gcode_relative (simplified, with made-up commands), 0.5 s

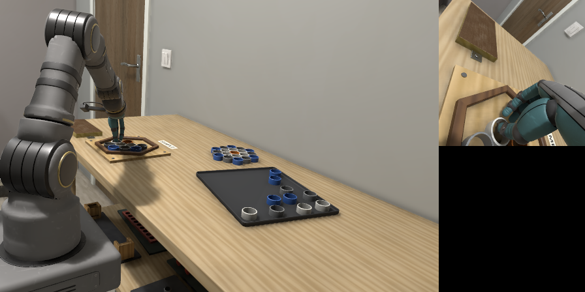R 375 426 31, 7 3 -100, 59 80 6, 10, tips 12 28 104, 18 50 105, 3 51 105. Base. Camera -71 -665 374, 60 75 -28, 79 -60 10

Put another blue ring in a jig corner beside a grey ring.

G91 G1 X33.6 Y-54.7 Z21.1 A-0.2 B0.7 C-8.1 S11.3
